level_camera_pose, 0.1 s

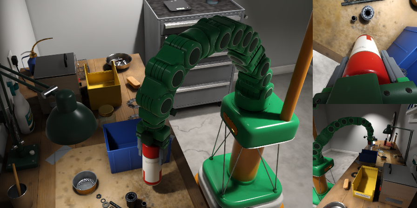R -18 732 683, -4 100 -7, -85 0 52, 67. Camera 898, 0 61 79, 100 1 0
R496683421496600493415500552067

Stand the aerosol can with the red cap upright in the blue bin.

R494671423496600493414500551060
